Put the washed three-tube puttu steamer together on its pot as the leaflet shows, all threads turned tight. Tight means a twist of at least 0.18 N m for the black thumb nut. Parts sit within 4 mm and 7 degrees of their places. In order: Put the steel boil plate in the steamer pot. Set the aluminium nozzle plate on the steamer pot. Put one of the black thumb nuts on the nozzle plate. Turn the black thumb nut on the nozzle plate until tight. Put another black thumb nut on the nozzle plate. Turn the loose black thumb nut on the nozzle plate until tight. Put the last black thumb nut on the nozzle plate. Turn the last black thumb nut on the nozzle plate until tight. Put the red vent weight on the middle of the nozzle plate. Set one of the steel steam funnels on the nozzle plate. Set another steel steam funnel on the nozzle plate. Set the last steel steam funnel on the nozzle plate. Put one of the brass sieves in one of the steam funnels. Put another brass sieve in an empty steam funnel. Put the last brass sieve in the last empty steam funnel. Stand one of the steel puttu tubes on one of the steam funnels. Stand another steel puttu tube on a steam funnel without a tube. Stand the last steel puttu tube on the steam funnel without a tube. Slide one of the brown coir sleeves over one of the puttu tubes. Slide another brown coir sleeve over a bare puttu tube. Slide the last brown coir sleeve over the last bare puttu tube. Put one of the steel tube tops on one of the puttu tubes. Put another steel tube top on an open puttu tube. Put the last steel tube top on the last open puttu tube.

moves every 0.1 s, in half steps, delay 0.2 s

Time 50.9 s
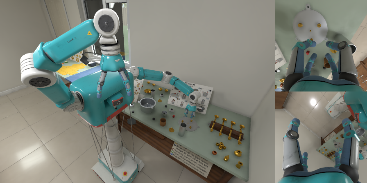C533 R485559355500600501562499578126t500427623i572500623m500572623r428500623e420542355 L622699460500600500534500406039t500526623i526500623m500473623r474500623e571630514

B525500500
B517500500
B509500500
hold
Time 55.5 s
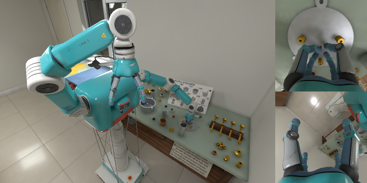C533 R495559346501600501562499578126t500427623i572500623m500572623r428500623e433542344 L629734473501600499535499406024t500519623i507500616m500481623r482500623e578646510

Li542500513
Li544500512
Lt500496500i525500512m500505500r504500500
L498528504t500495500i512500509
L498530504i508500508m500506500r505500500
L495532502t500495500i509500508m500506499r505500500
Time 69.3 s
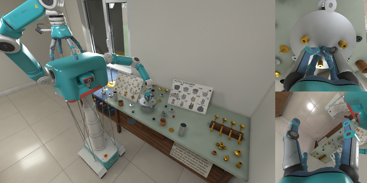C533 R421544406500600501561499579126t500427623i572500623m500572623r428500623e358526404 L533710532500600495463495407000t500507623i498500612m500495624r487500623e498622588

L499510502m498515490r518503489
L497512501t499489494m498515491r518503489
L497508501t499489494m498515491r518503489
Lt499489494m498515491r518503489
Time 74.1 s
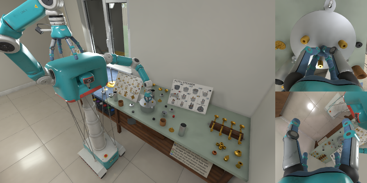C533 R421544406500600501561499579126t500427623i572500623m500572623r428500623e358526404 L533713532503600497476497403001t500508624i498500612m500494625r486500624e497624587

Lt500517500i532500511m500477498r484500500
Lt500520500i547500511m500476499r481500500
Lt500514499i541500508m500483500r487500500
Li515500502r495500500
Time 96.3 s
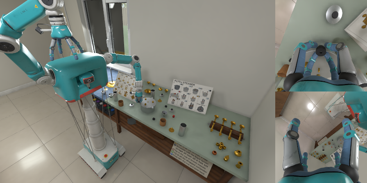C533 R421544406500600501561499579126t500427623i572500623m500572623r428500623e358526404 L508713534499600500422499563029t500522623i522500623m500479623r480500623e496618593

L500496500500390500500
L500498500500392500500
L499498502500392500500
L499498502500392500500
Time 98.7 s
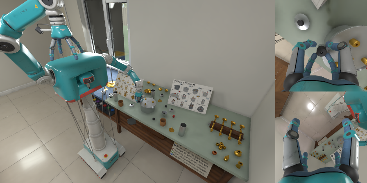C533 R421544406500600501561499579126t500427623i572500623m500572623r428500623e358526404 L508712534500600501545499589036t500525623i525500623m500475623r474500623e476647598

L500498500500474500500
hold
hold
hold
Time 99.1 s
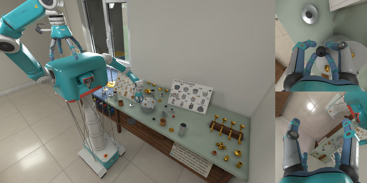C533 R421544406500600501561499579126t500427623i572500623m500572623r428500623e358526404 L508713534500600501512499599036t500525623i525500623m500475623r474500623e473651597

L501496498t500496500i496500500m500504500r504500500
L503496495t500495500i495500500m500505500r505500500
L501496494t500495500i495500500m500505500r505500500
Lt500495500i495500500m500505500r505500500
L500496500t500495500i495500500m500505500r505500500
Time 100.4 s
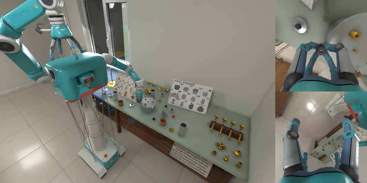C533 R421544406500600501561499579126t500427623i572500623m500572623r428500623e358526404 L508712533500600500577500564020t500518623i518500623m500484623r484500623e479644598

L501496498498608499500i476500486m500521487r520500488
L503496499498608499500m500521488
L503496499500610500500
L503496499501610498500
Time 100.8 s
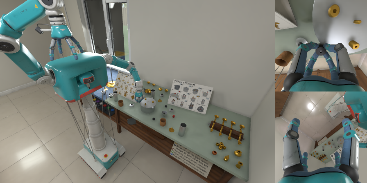C533 R421544406500600501561499579126t500427623i572500623m500572623r428500623e358526404 L508712533501600500599499488020t500517623i517500623m500484622r484500622e484637598

L503496499501608498500
L503496499500608500500
L503496499498608499500
L503496499498608499500
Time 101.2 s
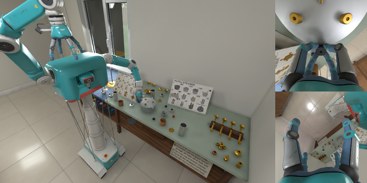C533 R421544406500600501561499579126t500427623i572500623m500572623r428500623e358526404 L508713533500600500558499419020t500517623i517500623m500484622r484500622e488631597

L501496498501610498500
L501496498501610498500
L501496498500610500500
L501496498500608500500
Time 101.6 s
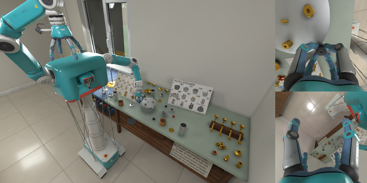C533 R421544406500600501561499579126t500427623i572500623m500572623r428500623e358526404 L508713533500600499480499402019t500517623i517500623m500484622r484500622e491626596

L501496498500608500500
L499496497501608498500
L499496497499608497500
L498496499500610500500
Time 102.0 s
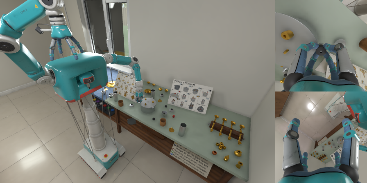C533 R421544406500600501561499579126t500427623i572500623m500572623r428500623e358526404 L508713533499600499414499448019t500517623i517500623m500484622r484500622e494623594

L498496499500610500500
L498496499500608500500i477501486m501521488r520501488
L497496501501604498500i477501486m501521488r520501488
L497496501501580498500i477501486m501521488r520501488
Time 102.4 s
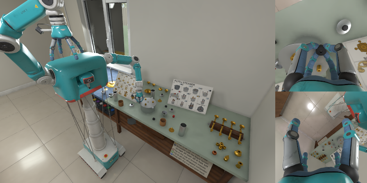C533 R421544406500600501561499579126t500427623i572500623m500572623r428500623e358526404 L508713533499600500404499528019t500517623i517500623m500484622r484500622e496620593

L497496501500552500500i477501486m501521488r520501489
L497496501500526500500i477501486m502521488r520501488
Li477501486m502521488r520501488
Li477501486m502521488r520501488
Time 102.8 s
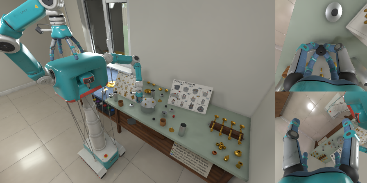C533 R421544406500600501561499579126t500427623i572500623m500572623r428500623e358526404 L509713533499600500437500578019t500517623i517500623m500484622r484500622e497618591

L497496501500500500500i477501486m502521488r520501488
Li477501486m502521488r520501488
Lt500488494i482501491m501516492r516501492
Lt500496499i493500498m500506498r506500498
Lt500501500i501500500m500499500r499500500
Lt500502500i502500500m500498500r498500500
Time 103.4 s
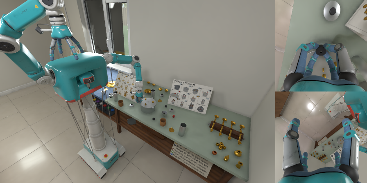C533 R421544406500600501561499579126t500427623i572500623m500572623r428500623e358526404 L508713533499600500440499580020t500517623i517500623m500484623r484500623e497618591

Lt500503499i503500499m500497499r497500499
Lt500504499i504500499m500496499r497500499
Lt500505500i506500500m500493500r494500500
hold
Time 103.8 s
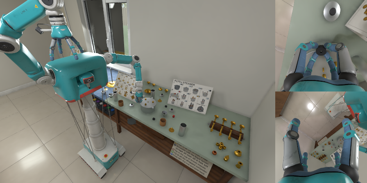C533 R421544406500600501561499579126t500427623i572500623m500572623r428500623e358526404 L508713533499600500440499580026t500520623i520500623m500481623r481500623e497618591

Lm500496501
Lt500501500i501500500
Lr499500500
hold
L497496501500492500500
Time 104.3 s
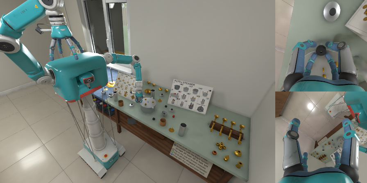C533 R421544406500600501561499579126t500427623i572500623m500572623r428500623e358526404 L508713533499600500440499580036t500525623i525500623m500475623r476500623e497618591

L497496501500450500500
L499498502500406500500
L499500502499388502500
L500498500499384502500
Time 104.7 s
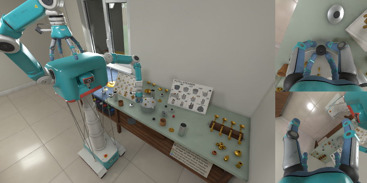C533 R421544406500600501561499579126t500427623i572500623m500572623r428500623e358526404 L508712533499600500421499561037t500525623i525500623m500475623r475500623e497618592

L500498500500382500500
L499498502500384500500
L499498502498384499500
L499498502498382499500
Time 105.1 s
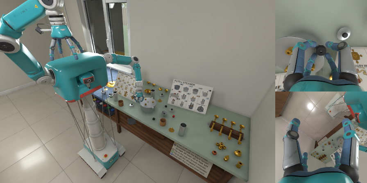C533 R421544406500600501561499579126t500427623i572500623m500572623r428500623e358526404 L508713533499600500402499478037t500525623i525500623m500475623r475500623e495622594

L497498501499382502500
L498496499499384502500
L500498500500382500500
L499498502500382500500e490516506
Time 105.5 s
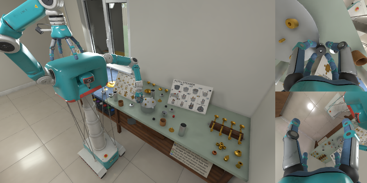C533 R421544406500600501561499579126t500427623i572500623m500572623r428500623e358526404 L508712533499600499456499410037t500525623i525500623m500475623r475500623e492625596

L499498502500384500500
L499498502500384500500
L498498499497382501500
L498498499499382502500
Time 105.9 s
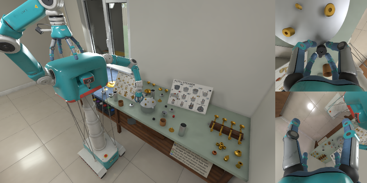C533 R421544406500600501561499579126t500427623i572500623m500572623r428500623e358526404 L508712533500600499541499409037t500525623i525500623m500475623r475500623e489629597

L499498502500384500500
L499498502500382500500
L499496502500382500500
L499498502500384500500
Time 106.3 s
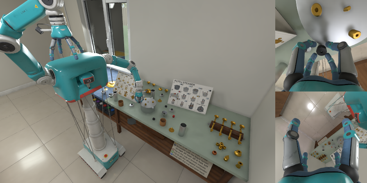C533 R421544406500600501561499579126t500427623i572500623m500572623r428500623e358526404 L508713533501600499597499475037t500525623i525500623m500475623r475500623e485635598

L498498499500384500500
L498498499499382502500
L499498502500382500500
L499498502500388500500
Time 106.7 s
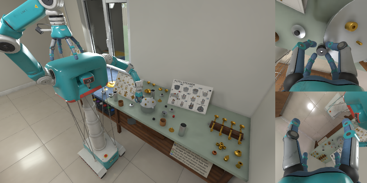C533 R421544406500600501561499579126t500427623i572500623m500572623r428500623e358526404 L508712533501600500581499559037t500525623i525500623m500475623r475500623e480642598

L499498502500414500500
L500498500500446500500
L500498500500474500500
hold
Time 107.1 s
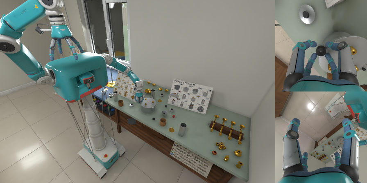C533 R421544406500600501561499579126t500427623i572500623m500572623r428500623e358526404 L508712533500600500521500598037t500525623i525500623m500475623r475500623e474650597

L499498502
hold
hold
hold
L499496497t500496500i495500500m500506500r505500500
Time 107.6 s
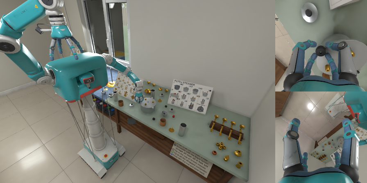C533 R421544406500600501561499579126t500427623i572500623m500572623r428500623e358526404 L508712533500600500514500599037t500525623i525500623m500475623r475500623e474651596

L500496496
Lt500496500i495500500m500506500
Lt500496500i495500500m500506500r505500500
Lt500496500i495500500m500506500r505500500
L498496499500508500500t500496500i495500500m500506499r505500500
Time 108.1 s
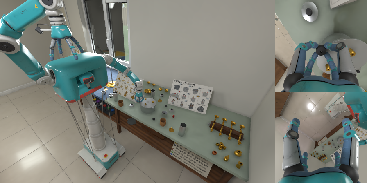C533 R421544406500600501561499579126t500427623i572500623m500572623r428500623e358526404 L508712532500600500514500599027t500521623i520500623m500480624r480500623e474651596

L498496499500546500500t500499500i499500500m500503499r501500500
L500498500500586500500t500494497i490500495m500511495r510500495
L500498500500604500500t500488494i482500490m500519490r518500490
L500498500500608500500t500484491i477500486m500524485r523500486
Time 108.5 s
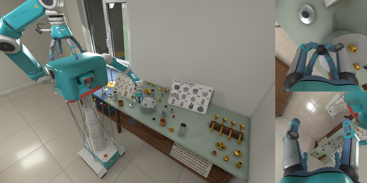C533 R421544406500600501561499579126t500427623i572500623m500572623r428500623e358526404 L508712532500600500537500593023t500519624i518500624m500483624r482500624e475650596

L500496500501608498500i478500487m500523486r521500488
L501496498499608497500
L501496498500608500500
L500496500500608500500
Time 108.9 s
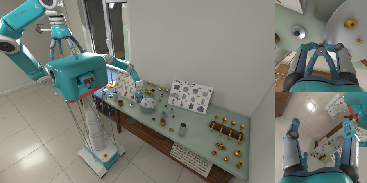C533 R421544406500600501561499579126t500427623i572500623m500572623r428500623e358526404 L508713532501600500593499537019t500517622i517500623m500484623r484500622e481642598

L501496498500608500500
L501496498500610500500
L500496500499608497500
L500496500499608497500
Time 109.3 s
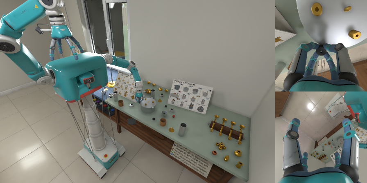C533 R421544406500600501561499579126t500427623i572500623m500572623r428500623e358526404 L508713532500600500590500457019t500517622i516500623m500484623r484500622e486635597

L500496500500608500500
L500496500500610500500
L498496499501608498500
L498496499501608498500
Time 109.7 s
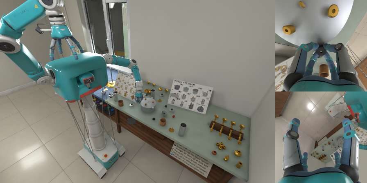C533 R421544406500600501561499579126t500427623i572500623m500572623r428500623e358526404 L508713532500600499530499405019t500517622i516500623m500484623r483500622e489630597

L498496499500610500500
L498496499500610500500
L498496499500608500500
L498496499500608500500
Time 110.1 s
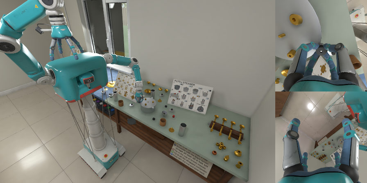C533 R421544406500600501561499579126t500427623i572500623m500572623r428500623e358526404 L508713532500600499450499414019t500517622i516500623m500484623r484500622e492626595

L498496499500608500500
L498496499500608500500
L497496501501608498500
L497496501501608498500
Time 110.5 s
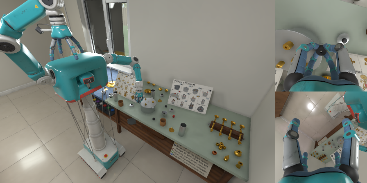C533 R421544406500600501561499579126t500427623i572500623m500572623r428500623e358526404 L508713532499600499403499478019t500517622i516500623m500484623r483500622e495622593

L497496501500610500500
L497496501500604500500
L497496501500580500500
L497496501500552500500
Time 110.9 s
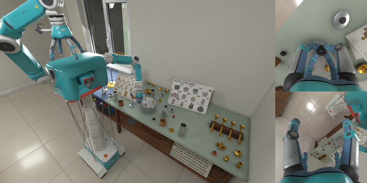C533 R421544406500600501561499579126t500427623i572500623m500572623r428500623e358526404 L508713532499600500417499556019t500517622i516500623m500484623r483500622e497619592

L497496501500526500500
hold
hold
Lt500489495i484501492m500517491r516501492
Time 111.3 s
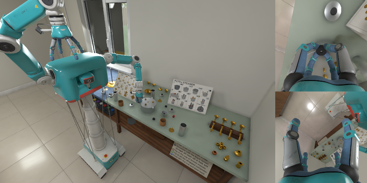C533 R421544406500600501561499579126t500427623i572500623m500572623r428500623e358526404 L508713532499600500440500580019t500517622i516500623m500484623r483500622e498618591

L499496502t500496499i494500498m500506498r506500498
Lt500501500i501500500m500499500r499500500
Lt500502500i502500500m500498500r498500500
Lt500503499i503500499m500497499r497500499
Lt500504499i504500499m500497499r496500499
Lt500505500i506500500m500493500r495500500
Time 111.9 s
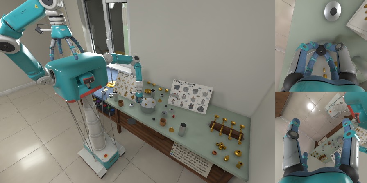C533 R421544406500600501561499579126t500427623i572500623m500572623r428500623e358526404 L508713532499600500440499580024t500519623i519500623m500482624r481500623e498618591

Lm500494500r495500501
hold
Lt500501501
L499496502500494500500
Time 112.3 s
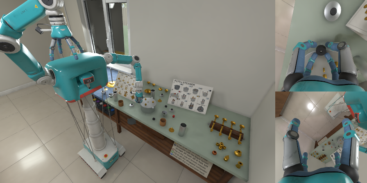C533 R421544406500600501561499579126t500427623i572500623m500572623r428500623e358526404 L508713532499600500440499580035t500524622i524500623m500476623r476500623e498618591

L499496502500456500500
L499498502500414500500
L498498499500394500500
L498498499500392500500
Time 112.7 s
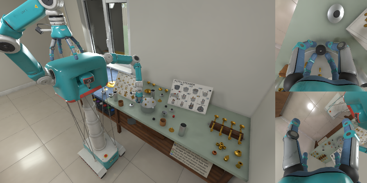C533 R421544406500600501561499579126t500427623i572500623m500572623r428500623e358526404 L508712532499600500423499564037t500525623i525500623m500475623r475500623e497618591

L499498502499392502500
L499498502499392502500
L499498502500392500500
L499498502500390500500
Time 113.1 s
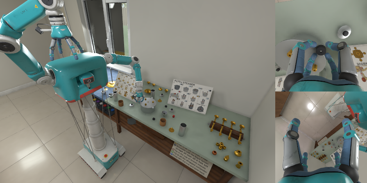C533 R421544406500600501561499579126t500427623i572500623m500572623r428500623e358526404 L508713532499600499401499488037t500525623i525500623m500475623r475500623e495621593

L500498500498392499500
L500498500500392500500
L497498501499392502500
L499498502500392500500e490512506
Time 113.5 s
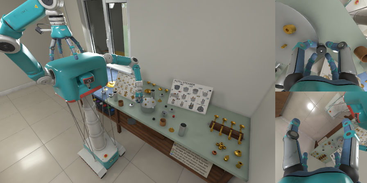C533 R421544406500600501561499579126t500427623i572500623m500572623r428500623e358526404 L508713532500600499441499419037t500525623i525500623m500475623r475500623e493625595

L499496502500392500500
L498498499500392500500
L497498501500392500500
L499498502498390499500
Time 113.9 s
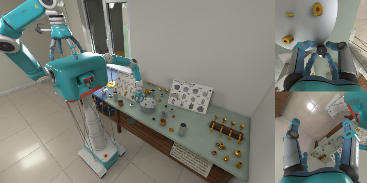C533 R421544406500600501561499579126t500427623i572500623m500572623r428500623e358526404 L508712532500600499520499402037t500525623i525500623m500475623r475500623e490628596

L499498502497392501500
L500498500499392502500
L500498500500392500500
L499498502500392500500
